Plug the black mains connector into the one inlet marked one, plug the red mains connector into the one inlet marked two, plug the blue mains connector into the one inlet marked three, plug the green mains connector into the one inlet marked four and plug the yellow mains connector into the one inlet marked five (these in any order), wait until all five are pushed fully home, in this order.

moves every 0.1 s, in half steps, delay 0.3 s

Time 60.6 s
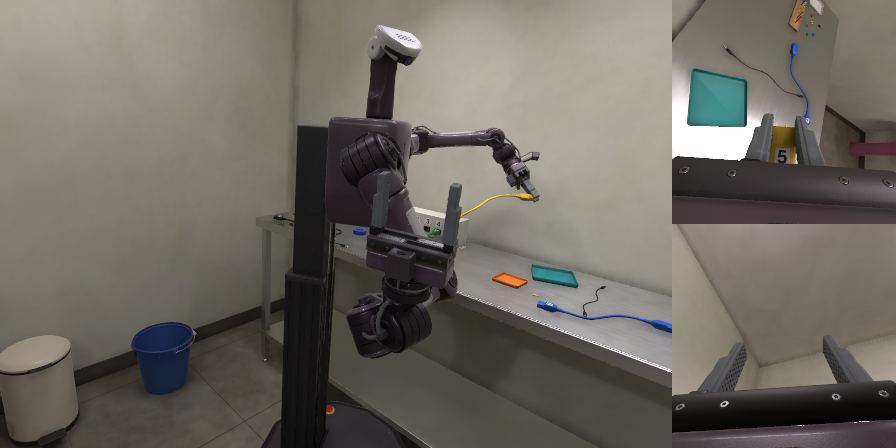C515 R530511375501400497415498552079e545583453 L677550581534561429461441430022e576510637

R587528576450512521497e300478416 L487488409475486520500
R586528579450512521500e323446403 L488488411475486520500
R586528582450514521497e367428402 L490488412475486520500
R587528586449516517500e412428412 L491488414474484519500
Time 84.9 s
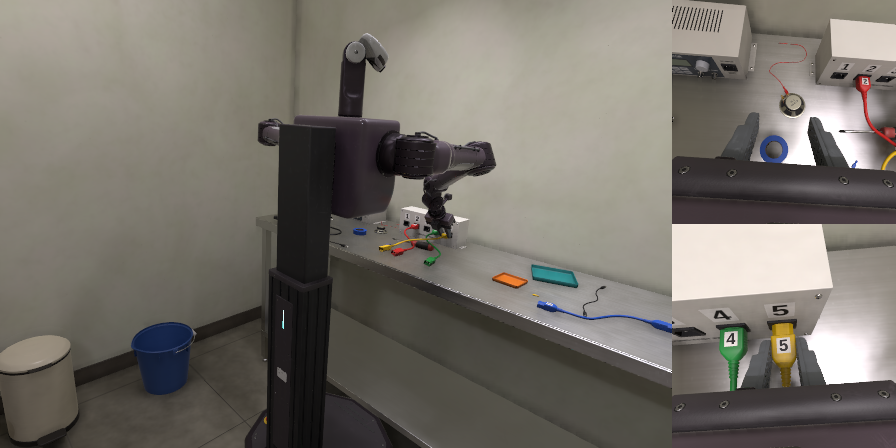C515 R622606647546577545571498430025e608516552 L538571686546576545570500429052e432510648

R521498519
R525498524
hold
hold
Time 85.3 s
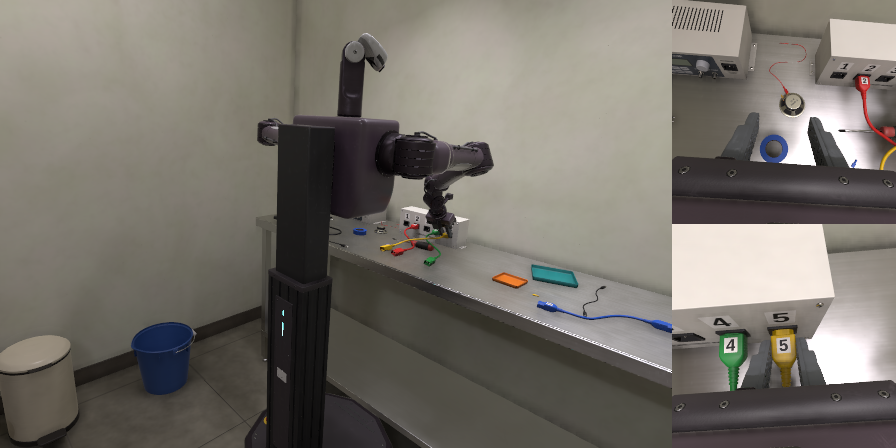C515 R623606649545577544571498430025e607517553 L538570685546576545570500429052e432510648

R513498510
R507498505
R502498499
R496498495
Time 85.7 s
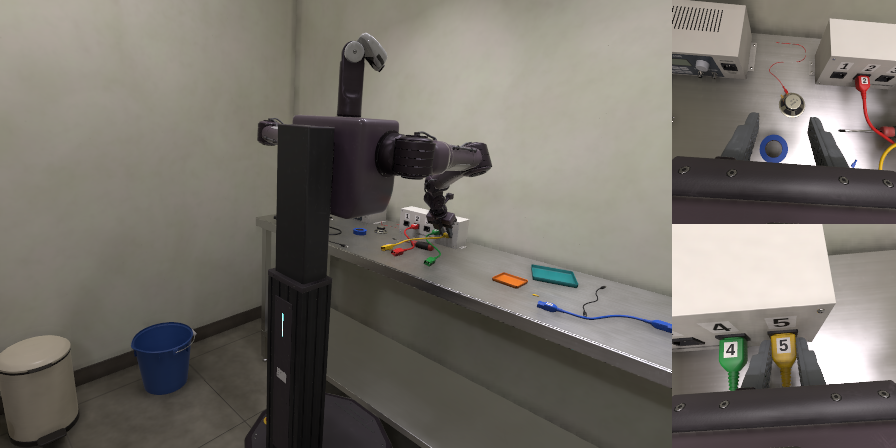C515 R624606649545577544571498430025e607517553 L538571686546576545570500429052e432510648

R495496494
hold
hold
hold
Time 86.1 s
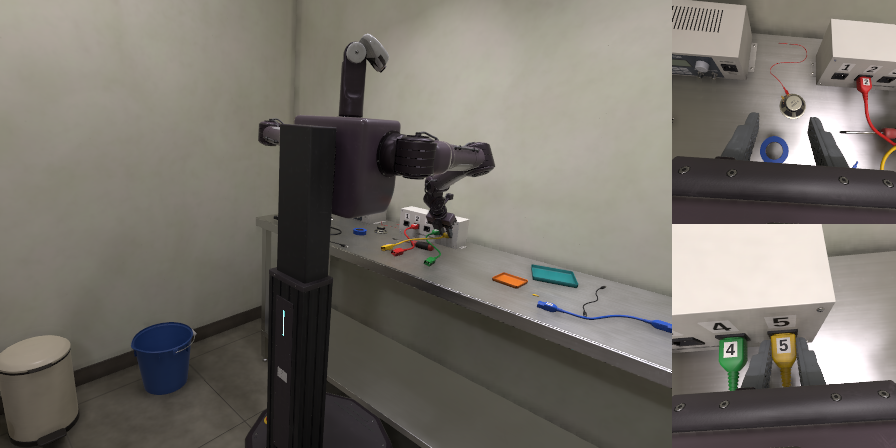C515 R624606649546576545571499430025e608517552 L539571687546577545570500429052e432510648

R496496495501500502515
R496496495501500502513
hold
hold
hold
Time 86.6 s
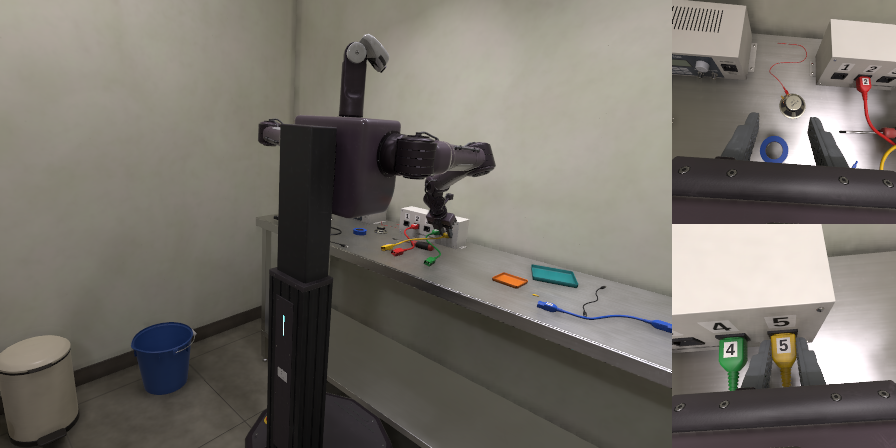C515 R624606649546576545571499430025e608517552 L538571686546576545570500429052e432510648

hold
R500498497
R495480491
R490460485
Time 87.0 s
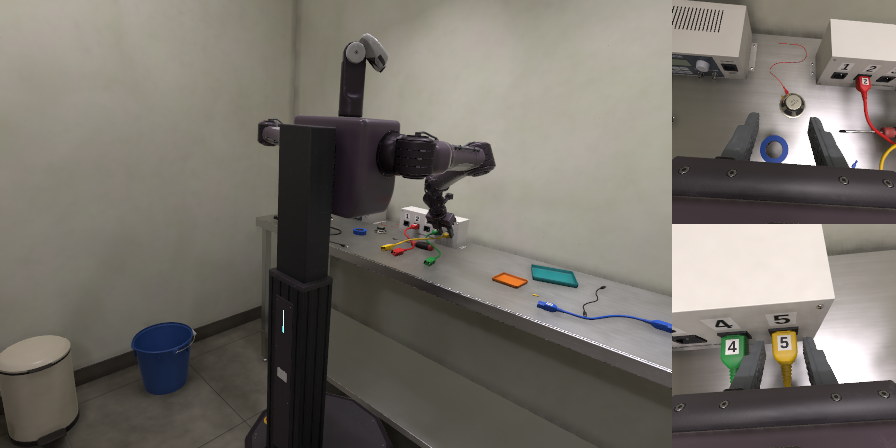C515 R623606649546576546571499430040e608517552 L538571686546576545570500429052e432510648

R485446479499498498500
R481440471499494498500
R474430454497488497500e522450461
R469426435495480497504e526438447
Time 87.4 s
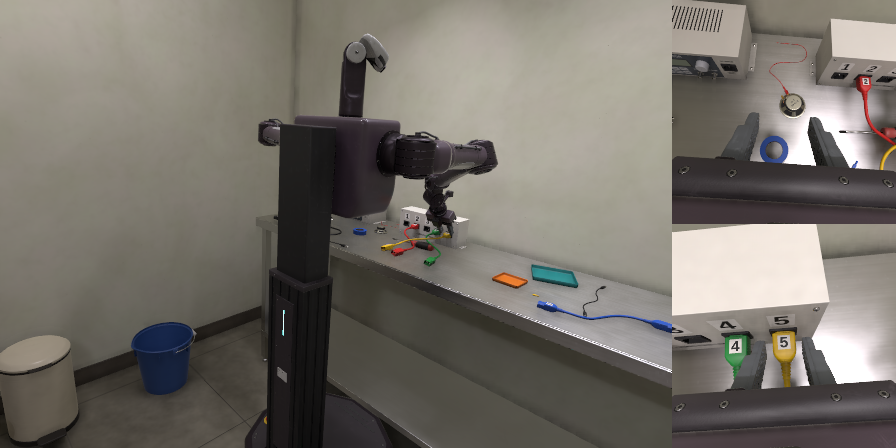C515 R622601647546576546571499430038e610512549 L538571686546576545570500429052e432510648

R473424426495472497500e531442428
R480426426496466498506
R485432432494458499500
R489438436496450501503
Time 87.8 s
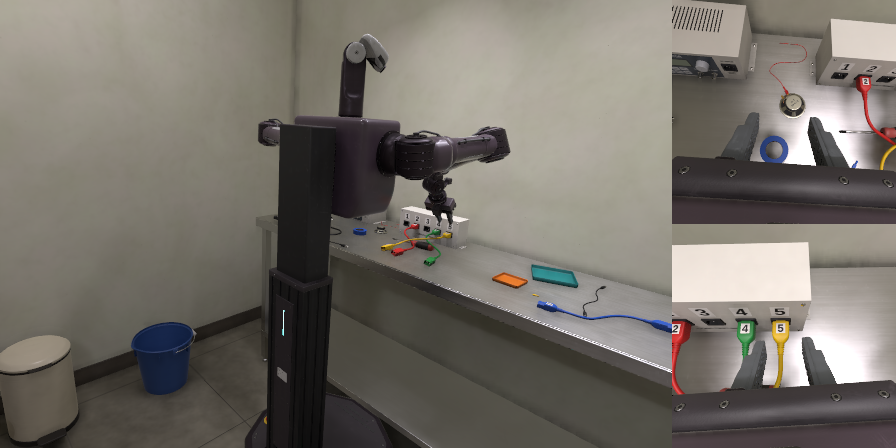C515 R616585637542576549579496439038e617500537 L538571686546576545570500429052e432511648

R492446437496446501500
R493452435496446501500
R489464431498446501500
R486480426498446501504
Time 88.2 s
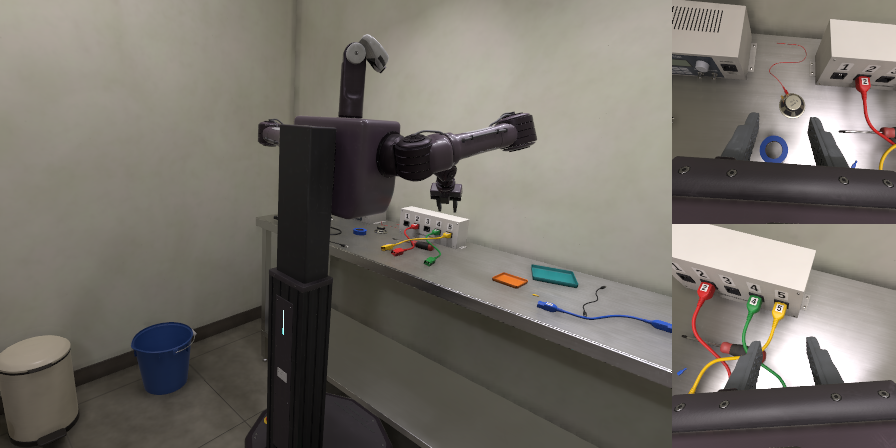C515 R613571622525578558595494468047e622494512 L538571686546576545570500429052e432511648

R482504422498446501500
R479524419500446500500e489526418
R475534417500446500500
R475538417498446501500
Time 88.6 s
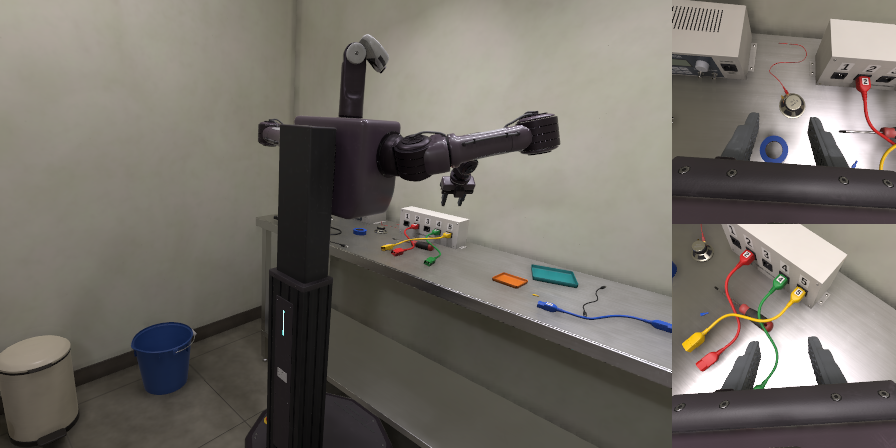C515 R610564607500579561599493508051e622497489 L538571686546576545570500429052e432511648

R475542417494446502500
R475540420491448505500
R478534427490454503500
R483530436491460502500
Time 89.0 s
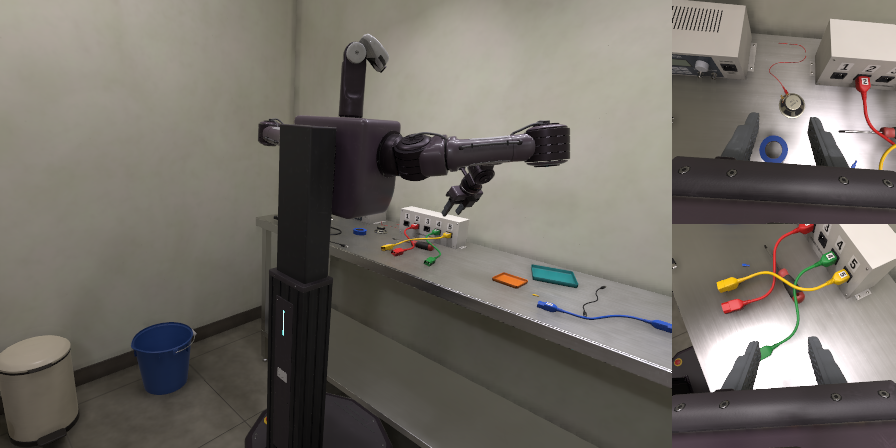C515 R605572589476579556588494547051e619503475 L538571686546576545570500429052e432510648

R487520453494470502500
R493512470496482501500
R496506485
hold
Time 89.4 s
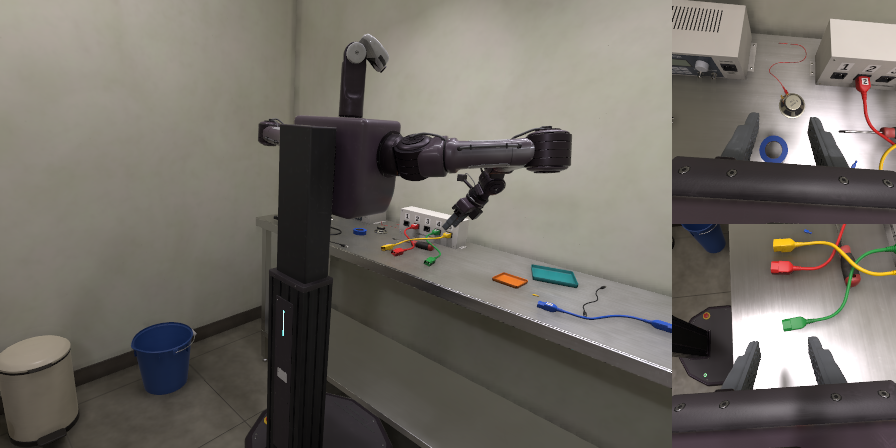C515 R601580574458581540568499574051e618504473 L538571686546576545570500429052e432510648

hold
hold
hold
hold
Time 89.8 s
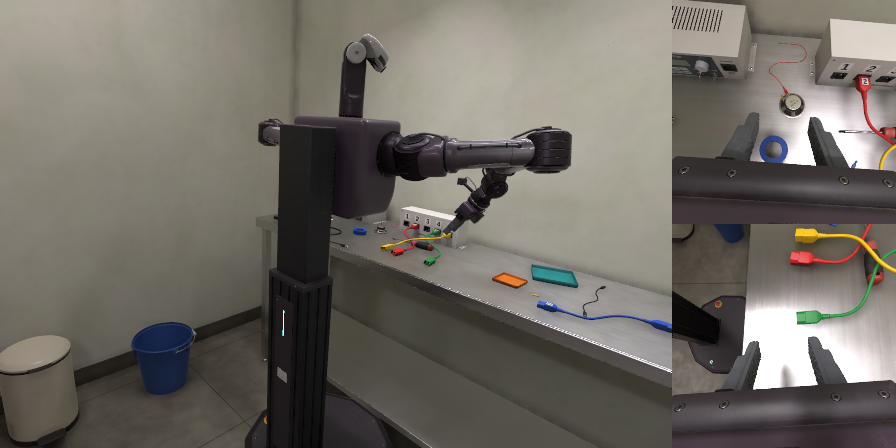C515 R600581572456582537564500577051e618504473 L538571686546576545570500429052e432510648

hold
R499500498
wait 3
B500498500
B500492500
B500483501
B500474501
B500465501
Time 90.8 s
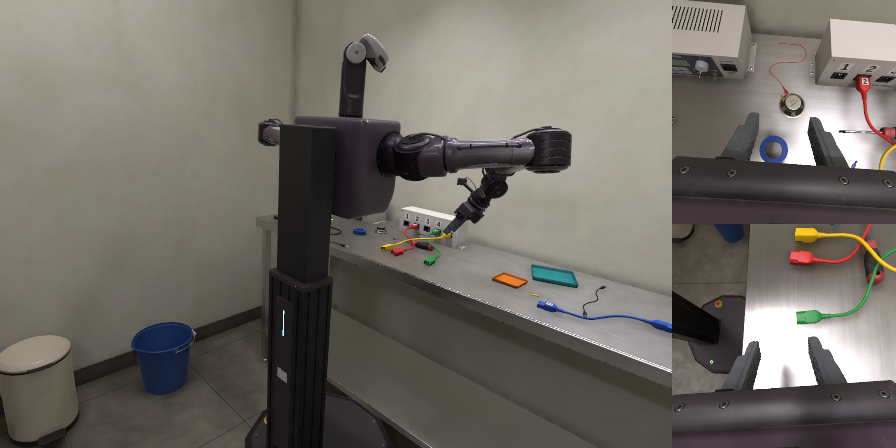C515 R600581572456582536564500577051e619504472 L539571686546576545570500429052e433510647

B501457501
B501451501
B501446501
B500442502
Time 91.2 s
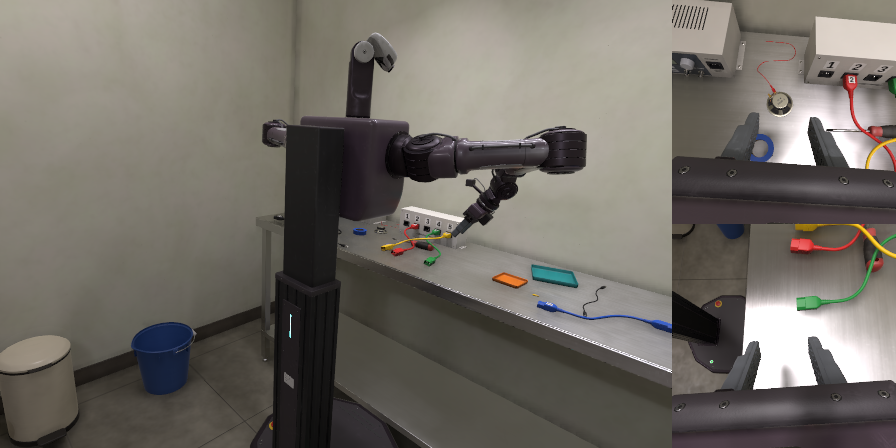C515 R609581563456582536564500577051e630504462 L547571677546576545570500429052e443510636

B500439502
B501437502
B501436501
B501437501
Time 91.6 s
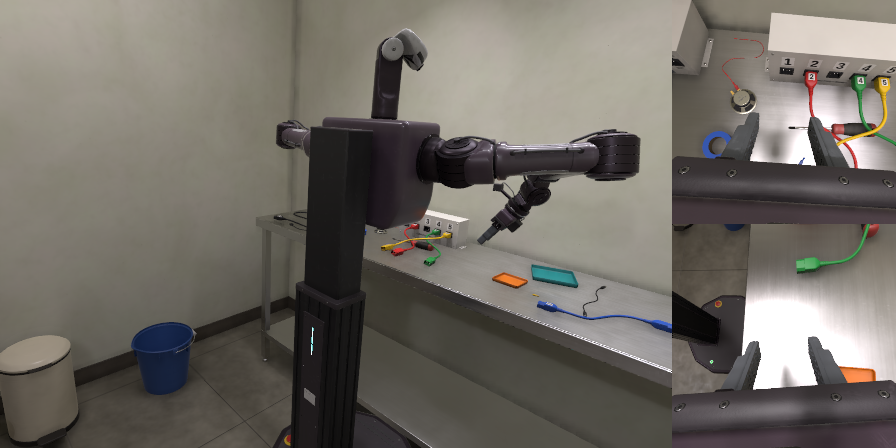C515 R627581546456582536563500577051e648504445 L564571660546576545571500429052e460510618

B501438502
B501442502
B500446501
B500453501
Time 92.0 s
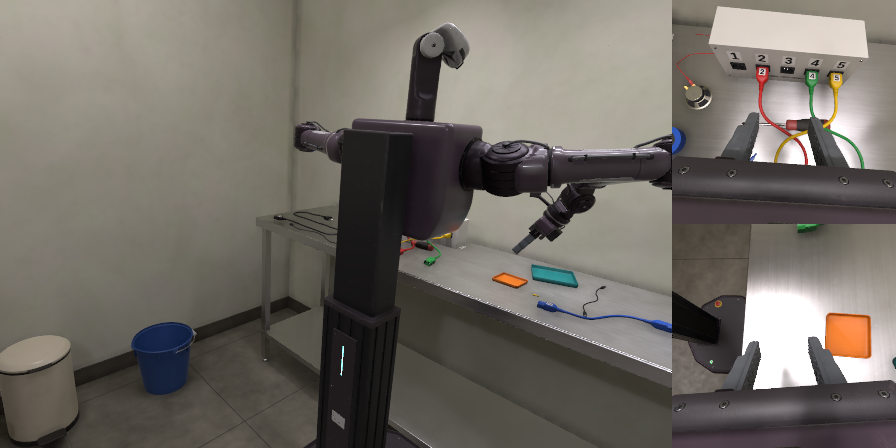C515 R647581527455582536563500578051e668504426 L583571640545576546571500429052e480510598

B500459501
B500466501
B500474501
B501483501
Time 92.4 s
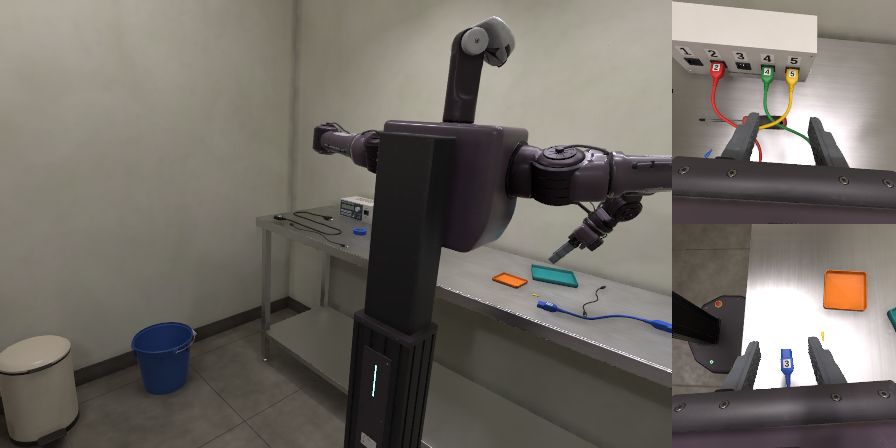C515 R663581511455582536563500578051e684504412 L599570624545576546571500430052e494510583

B500492500
hold
hold
hold
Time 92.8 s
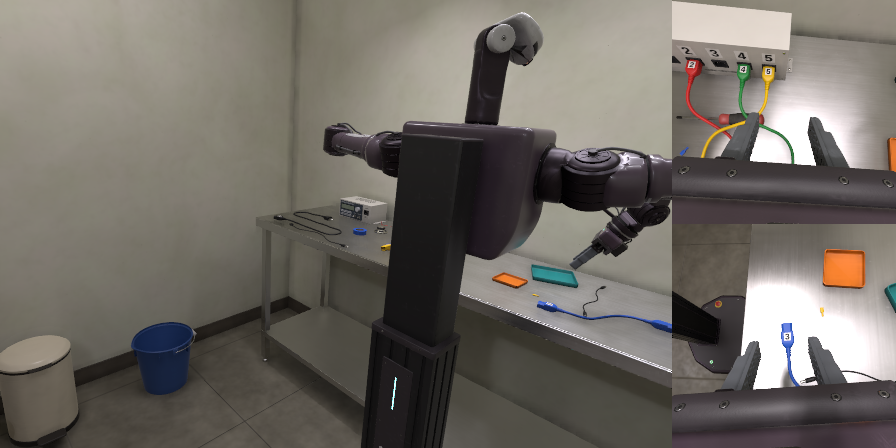C515 R670581504455582536562500578051e690504406 L606570617545576546571500430052e500510577

hold
hold
R508518494503502497500
R512538493508504494500
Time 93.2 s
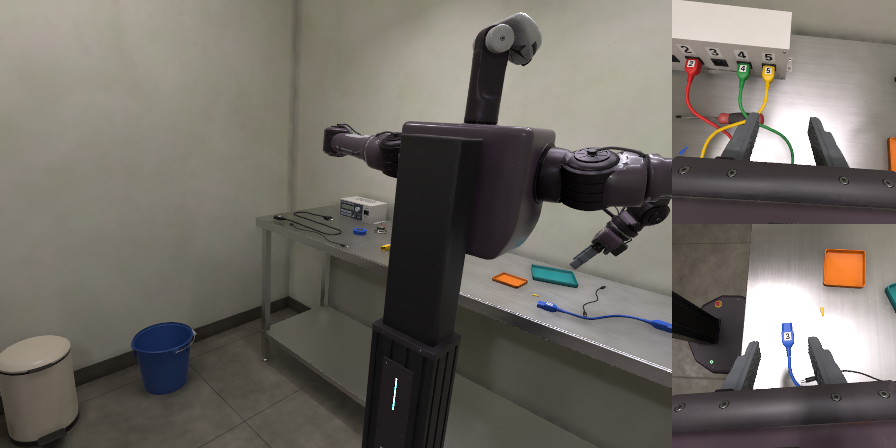C515 R669581505455582536562500578051e690504406 L605571618545576546571500430052e500510577

R516562492514506489500e494534477
R518578493515506487500
R502582499503502497500
R482572510489496509500
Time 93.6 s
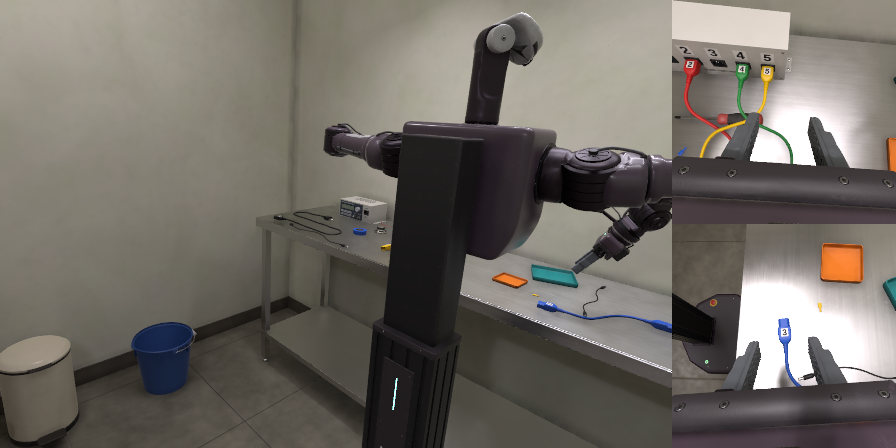C515 R672587504459582540564495577051e689508403 L606571617545576546571500430052e500510577

R477552514486494511500
R482530510491496508500
R488512502
hold
